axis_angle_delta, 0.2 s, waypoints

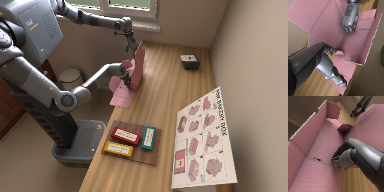R 481 103 868, 10 -12 -99, 45 89 -6, 0, tips 16 35 124, 24 50 122, 6 50 124, -13 51 120. L 474 336 967, -10 11 -99, -71 69 15, 96, tips 17 13 122, 29 -106 123, 6 -107 125, -18 -107 121. Base. Camera 587 -649 1605, 0 67 -74, 100 4 3

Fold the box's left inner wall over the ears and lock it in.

right position: 0.0 -0.5 -1.9; rotation: -0.64 0.75 -0.16 0.9; thumb: 0.2 1.4 -0.4; index: 0.0 -0.2 0.0; middle: 0.0 -0.3 -0.1; ring: 0.0 0.0 0.0
left position: 1.0 1.8 -0.2; rotation: -0.05 -0.01 1.00 9.5; thumb: 0.0 0.0 0.0; index: 0.0 0.0 0.0; middle: 0.0 0.0 0.0; ring: 0.0 -0.1 0.0
base: 0.0 0.0 0.0
